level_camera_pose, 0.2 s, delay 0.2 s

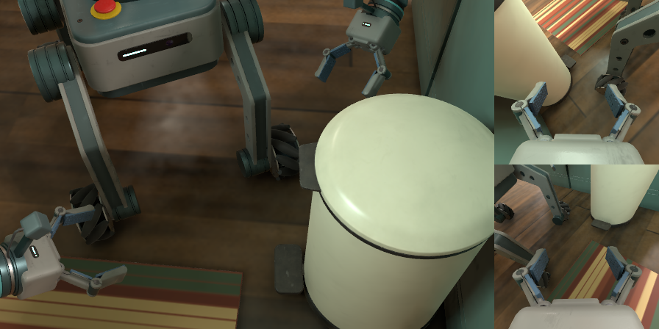R -223 668 351, 72 47 51, 53 11 -84, 96. L 141 667 641, -50 53 -68, -65 30 70, 96. Base. Camera 913, -3 81 59, 100 4 0
R444667338572547551553511416096 L535667410450553432435530570096 B500500500

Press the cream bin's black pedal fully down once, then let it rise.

L535667410450553431435530570096 B523504554
